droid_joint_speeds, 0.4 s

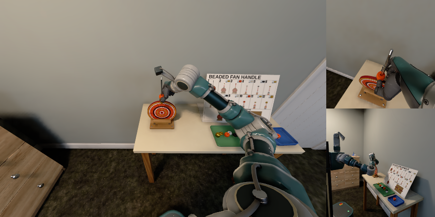R joints 48 58 -28 118 53 -85 74, 558 -229 201, 19 38 -90, 90 -44 0, 12, tips 17 29 106, 18 65 108, 7 45 63, -10 43 56, -22 42 51. Torso joints 526. Base. Head -25 42. Camera 129 -40 555, 67 -31 -67, -42 -91 0

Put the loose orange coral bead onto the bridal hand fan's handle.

[-0.01, 0.00, 0.00, 0.02, -0.01, -0.01, 0.03, 0.86, 0.000, -0.009, 0.003, -0.001, 0.020, 0.006, 0.000, 0.000, 0.000, 0.000, 0.000, 0.000, 0.000, 0.000, 0.000, 0.000, 0.000, 0.000, 0.000, 0.00, 0.00]
